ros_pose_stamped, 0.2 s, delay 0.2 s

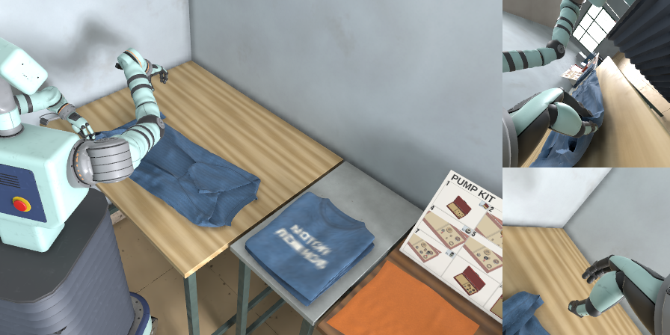R 688 -93 183, 13 -5 -99, 92 -36 14, 43, tips 12 12 104, 18 67 105, 4 68 105. L 460 99 42, -11 -39 -91, 24 88 -41, 1, tips 12 -30 105, 17 -42 105, 4 -44 107. Base. Camera -669 -734 1174, 71 13 -69, 23 -97 5
right_pose: {position: {x: 0.6882, y: -0.0934, z: 0.1827}, orientation: {x: 0.823, y: 0.564, z: 0.039, w: 0.057}}
right_gripper: {position: 0.0435}
right_thumb: {thumb_x: 0.0124, thumb_y: 0.0116, thumb_z: 0.1043}
right_index: {index_x: 0.0177, index_y: 0.0674, index_z: 0.1052}
right_middle: {middle_x: 0.0038, middle_y: 0.0679, middle_z: 0.1047}
left_pose: {position: {x: 0.4599, y: 0.0987, z: 0.0424}, orientation: {x: -0.131, y: -0.969, z: 0.206, w: 0.027}}
left_gripper: {position: 0.0005}
left_thumb: {thumb_x: 0.0118, thumb_y: -0.0298, thumb_z: 0.1053}
left_index: {index_x: 0.0170, index_y: -0.0416, index_z: 0.1053}
left_middle: {middle_x: 0.0041, middle_y: -0.0441, middle_z: 0.1066}
base: {forward: 0.0000, left: 0.0000, turn_left: 0.000}

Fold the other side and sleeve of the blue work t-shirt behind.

right_pose: {position: {x: 0.6880, y: -0.0936, z: 0.1826}, orientation: {x: 0.823, y: 0.564, z: 0.039, w: 0.058}}
right_thumb: {thumb_x: 0.0124, thumb_y: 0.0114, thumb_z: 0.1043}
right_index: {index_x: 0.0177, index_y: 0.0672, index_z: 0.1052}
right_middle: {middle_x: 0.0038, middle_y: 0.0680, middle_z: 0.1047}
left_pose: {position: {x: 0.4638, y: 0.1048, z: 0.0303}, orientation: {x: -0.131, y: -0.967, z: 0.217, w: 0.027}}
left_gripper: {position: 0.0000}
left_thumb: {thumb_x: 0.0151, thumb_y: -0.0536, thumb_z: 0.0955}
left_index: {index_x: 0.0158, index_y: -0.0270, index_z: 0.0981}
left_middle: {middle_x: 0.0039, middle_y: -0.0340, middle_z: 0.1014}
